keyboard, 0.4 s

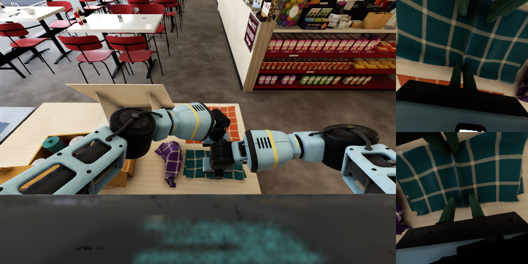R 75 602 256, 0 99 15, 100 0 -1, 32. L 76 608 361, 0 100 -6, -100 0 0, 7. Base. Head 0 52. Camera 622, 0 78 62, 100 0 0

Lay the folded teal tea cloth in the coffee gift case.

R> r1 s6
